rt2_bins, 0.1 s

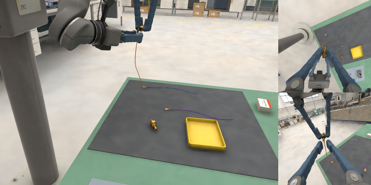R 544 -187 207, 61 76 -21, 76 -64 -9, 14. L 568 -163 237, -4 -4 -100, 77 -64 0, 16. Camera 582 -906 365, -3 89 -46, 100 4 3

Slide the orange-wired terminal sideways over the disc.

0 128 128 128 128 128 128 226 128 128 128 128 128 128 255
